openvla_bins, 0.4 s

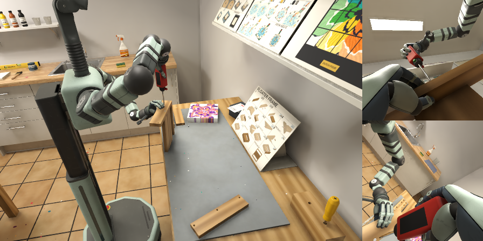R -111 -215 1087, 0 78 63, -23 -61 75, 26, tips -16 17 97, 19 50 103, 5 62 105, -12 62 102. L -112 -57 1219, 72 33 -61, 6 85 53, 12, tips 10 -27 104, 14 -51 105, 2 -52 105, -11 -52 102. Base. Camera 816, -7 -85 -53

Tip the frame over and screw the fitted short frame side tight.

128 132 130 128 128 128 36 128 128 128 128 128 128 128 128 128 128 128 128 128 128 128 128 128 128 0 128 128 128 128 128 128 128 128 128 128 128 128 128 128 128
